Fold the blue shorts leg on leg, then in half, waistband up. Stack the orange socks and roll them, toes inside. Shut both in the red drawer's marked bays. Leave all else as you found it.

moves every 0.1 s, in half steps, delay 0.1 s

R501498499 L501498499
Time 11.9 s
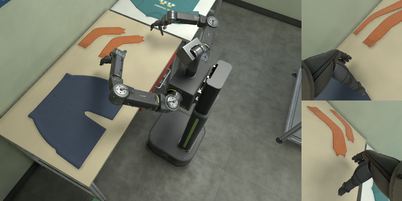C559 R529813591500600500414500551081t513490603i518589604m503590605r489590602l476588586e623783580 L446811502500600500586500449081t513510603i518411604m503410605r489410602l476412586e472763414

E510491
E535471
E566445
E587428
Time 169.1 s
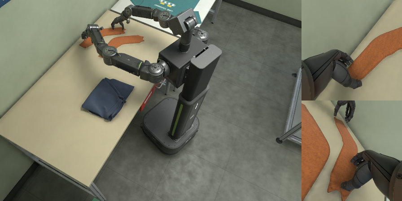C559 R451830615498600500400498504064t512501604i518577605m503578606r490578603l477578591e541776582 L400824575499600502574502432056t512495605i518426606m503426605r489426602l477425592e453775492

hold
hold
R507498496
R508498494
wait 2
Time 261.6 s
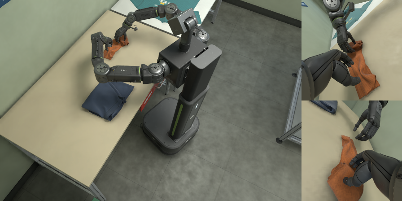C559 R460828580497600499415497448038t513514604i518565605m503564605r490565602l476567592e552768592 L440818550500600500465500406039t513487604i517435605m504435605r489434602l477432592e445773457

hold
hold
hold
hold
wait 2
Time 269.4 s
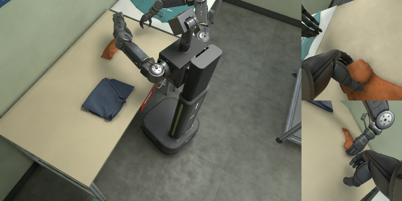C559 R508813605500600499405499470038t513514604i518565605m503564605r490565602l476567592e601752605 L467830585470593480414464464073t513504604i517418605m504418605r489417603l477418589e472767516

L497500494t500488500i500513500m500512500r500511500l500510503
L496502493t500488500i500513500m500512500r500511500l500513501
L494502494500500503500t500489500i500511500m500512500r500512500l500513500
L496502496499500504500t500490500i500505500m500505500r500511500l500510500
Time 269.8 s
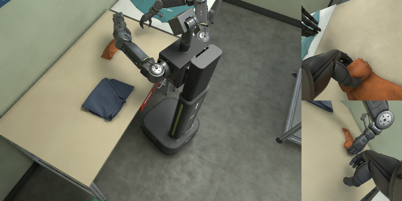C559 R508813605500600499405499470038t513514604i518565605m503564605r490565602l476567592e601752605 L466830584469593480414463465043t513490605i517434605m504433605r489430603l477430592e471767516

L497500494497500506500t500497500i500503500m500504500r500506500l500504500
L497500494497500506500t500497500r500503499l500502500
Lt500495499i500503500r500505500l500505500
L497498494501500499500t501483496i500509498m500505499r500506500l500506500
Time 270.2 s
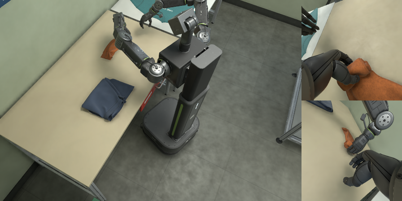C559 R508813605500600499405499470038t513514604i518565605m503564605r490565602l476567592e601752605 L465831584466592479415460465029t513482605i517441605m504440605r489440602l477439592e472767516

L497496494506500491500t502475491i500514496m500508498
L494494494507500484500t502483495i500510498m500506499r500504500l500504500
L494494494508500480500t501495499i500505500r500504500l500504500
L494494494509500476500t500500501i500504500r500504500
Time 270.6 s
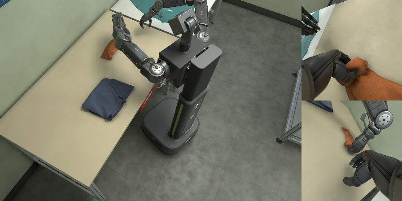C559 R508813605500600499405499470038t513514604i518565605m503564605r490565602l476567592e601752605 L465830584469593480414464464009t513468601i518447604m504446604r489446603l477445592e471768515

L496494493511500474500t500501501m500502500r500504499l500503500
Lt500501500i500503499r500504499l500503500
L497496494504500490500t500501501i500502500
Lt500501501i500501500
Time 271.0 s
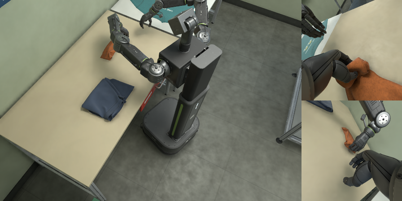C559 R508813605500600499405499470038t513514604i518565605m503564605r490565602l476567592e601752605 L464830583483597485410478463012t513472603i518448605m504447604r489450602l476449592e468771513

Lt500501501m500500501
L503500497m500501501r501502500l501502500
hold
hold
Li500502500l500501500
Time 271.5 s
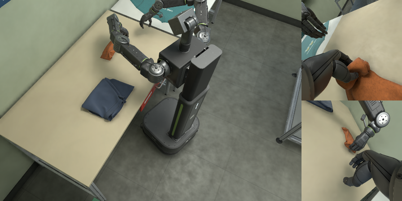C559 R508813605500600499405499470038t513514604i518565605m503564605r490565602l476567592e601752605 L464830583484598486409480463014t513474604i518448605m504448605r490453602l477452592e468771513

L501498496r500501500
L501498496501498499500
L500496494503498497500t499499500m500501500l500501500
L499494496504498493500r500501500
L497492494505498489500
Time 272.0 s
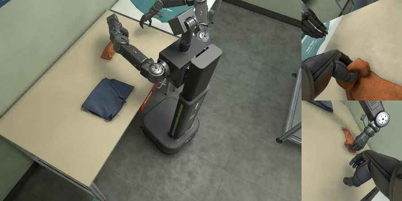C559 R508813605500600499405499470038t513514604i518565605m503564605r490565602l476567592e601752605 L464829583485598487410481462013t513475605i518449605m504449605r490453602l477453592e468771513

L497492494508496483500r500502500
L497490494511494477500
L496490493511494474500
L493488493512492473500m500501500
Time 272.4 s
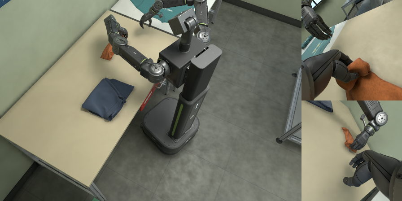C559 R508813605500600499405499470038t513514604i518565605m503564605r490565602l476567592e601752605 L464828583496600491409493459013t513475605i518449605m504449606r490455602l477453592e466773511

L494490492514492471500
L493490493515490473500i500502500l500501500e487518488
L491492492514490474500e490516482
L490492490515488476500t500498500e484514479
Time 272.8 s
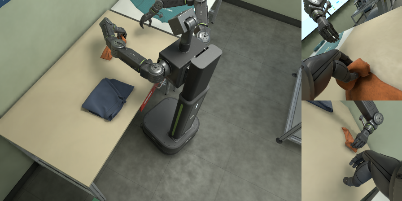C559 R508813605500600499405499470038t513514604i518565605m503564605r490565602l476567592e601752605 L463827583513599499412511454013t513475605i518449606m504449606r490455602l477454592e464776508

L488492489515488476500
L487494488515486476500m500501500r500501500
L484496488515486476500t500497499l500501500
L483496486515486476500i500502499r500502500
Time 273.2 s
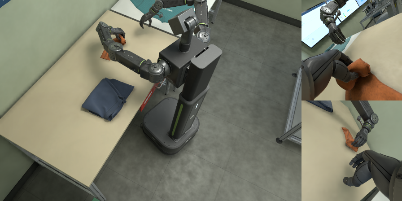C559 R508813605500600499405499470038t513514604i518565605m503564605r490565602l476567592e601752605 L461825582527596510418528450012t513475605i518450606m504450606r490455603l477454592e460778503

L483498486515486476500m500501499
L484500485517486477500e487540473
L483502483517484477500i500502500e488546466
L481502482518482478500e487548462
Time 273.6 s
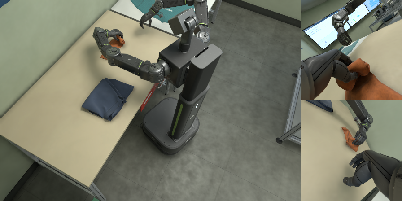C559 R508813605500600499405499470038t513514604i518565605m503564605r490565602l476567592e601752605 L458825581538591520427542447011t513474605i518450605m504450605r490456603l477455592e457783498

L480504481518482478500e491546461
L480504481517482480500e494548463
L481506482515482481500e498548465
L483508483515482484500e501548465
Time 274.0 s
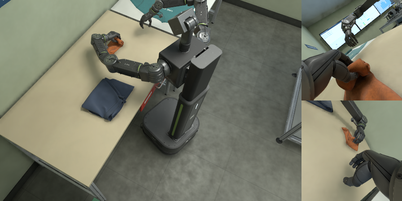C559 R508813605500600499405500470038t513514604i518565605m503564605r490565602l476567592e601752605 L455826578547581534440558445011t513474604i518450606m504450605r490456603l477455592e455791490

L486510483515484487500e502542469
L490510485513486490500e502534474
L493508487507490493500e504526484
L496504493504494496500e506518494
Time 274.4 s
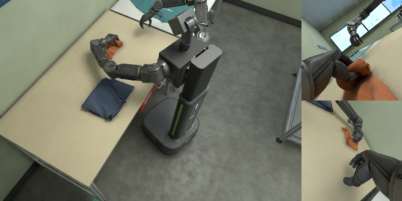C559 R507813605500600499405500470038t513514604i518565605m503564605r490565602l476567592e601752605 L452827576549574545450567444011t512474604i518450606m504450605r490456603l477455592e455799483

L499502496503496497500
hold
hold
hold
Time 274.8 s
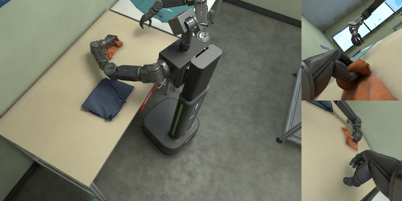C559 R507813605500600499405500470038t513514604i518565605m503564605r490565602l476567592e601752605 L451828576549573548453568444011t512474604i518450606m504450605r490456603l477455592e455801482

hold
hold
L503498500
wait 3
L500496497489500509500t500498500r500500499
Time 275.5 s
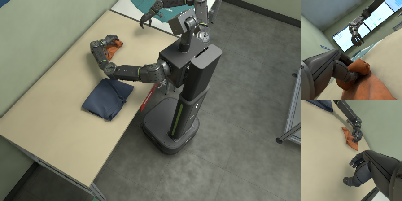C559 R507813605500600499405500470038t513514604i518565605m503564605r490565602l476567592e601752605 L452828576549573548453568444011t512474604i518450606m504450605r490456603l477455592e455801482

L497496494481502517500t500504500i500495500m500495501r499493501l499493502
L496494490472500523500t500514501i500484501m500483502r499481501l498484502
L494494489469500526500t500520500i500481500m500479500r500473500l499476501
L494494489469500526500t500518499i500481499m500485499r501480499l500479499
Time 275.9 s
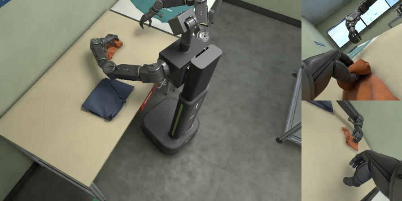C559 R507813605500600499405500470038t513514604i518565605m503564605r490565602l476567592e601752605 L451828575542582538447556437029t512482605i518441606m504440607r489444604l475444594e454798481

L494494489469500526500t500511499m500489499l501487498
L493494487474500525500r500493499l502492498
L493494487476500522500
L491494486479500519500
